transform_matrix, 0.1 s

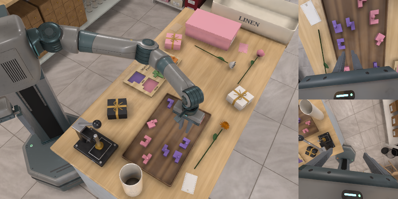R 521 1 401, 0 0 -100, 0 -100 0, 128. L 610 648 83, -1 -1 -100, -86 -50 1, 25. Base. Camera 1048 244 1142, -51 25 -82, 45 89 0
right matrix: 1.000 0.000 -0.001 0.521 0.000 -1.000 -0.002 0.001 -0.001 0.002 -1.000 0.401; gripper: 0.128
left matrix: 0.503 -0.864 -0.009 0.610 -0.864 -0.503 -0.010 0.648 0.004 0.012 -1.000 0.083; gripper: 0.025
base: 0.000 0.000 0.000

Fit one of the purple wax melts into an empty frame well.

right matrix: 1.000 0.001 -0.001 0.521 0.001 -1.000 0.000 0.001 -0.001 0.000 -1.000 0.401
left matrix: 0.502 -0.865 -0.003 0.653 -0.865 -0.502 0.001 0.639 -0.002 0.002 -1.000 0.071
